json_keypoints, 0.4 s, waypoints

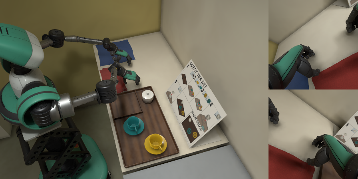R 596 27 35, 1 11 -99, 95 -30 -2, 57, tips 15 12 125, 21 83 126, 4 85 126, -12 82 122, -28 84 110. L 648 211 33, -6 -9 -99, -96 29 3, 58, tips 15 -11 124, 21 -83 125, 4 -86 126, -13 -82 122, -28 -84 109. Base. Camera 105 -910 1142, 32 58 -75, 85 -53 -5
{"right": {"points": [594.3, 13.6, 154.5, 558.9, 38.8, 36.2, 632.5, 15.7, 34.4], "thumb": [14.9, 11.6, 124.6], "index": [21.2, 82.5, 125.5], "middle": [3.6, 84.9, 126.0], "ring": [-12.0, 82.2, 121.5], "little": [-27.6, 84.0, 109.6]}, "left": {"points": [655.1, 221.9, 152.7, 610.7, 222.1, 34.6, 685.3, 199.5, 32.2], "thumb": [15.3, -11.3, 124.2], "index": [21.4, -82.6, 125.4], "middle": [4.0, -86.1, 126.2], "ring": [-12.7, -82.4, 121.6], "little": [-27.8, -84.4, 109.2]}, "base": [0.0, 0.0, 0.000]}

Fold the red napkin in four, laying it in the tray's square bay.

{"right": {"points": [575.7, 49.0, 165.2, 540.2, 55.2, 44.6, 615.1, 64.0, 46.7], "thumb": [14.9, 11.3, 124.2], "index": [21.3, 82.3, 125.5], "middle": [4.4, 82.4, 125.4], "ring": [-12.1, 82.0, 121.6], "little": [-27.5, 83.9, 109.6]}, "left": {"points": [640.7, 300.9, 151.2, 604.1, 312.5, 31.3, 676.0, 288.4, 31.1], "thumb": [15.3, -11.4, 124.2], "index": [21.5, -82.5, 125.4], "middle": [4.0, -82.3, 125.6], "ring": [-12.6, -83.0, 121.7], "little": [-27.8, -84.6, 109.2]}, "base": [0.0, 0.1, 0.000]}
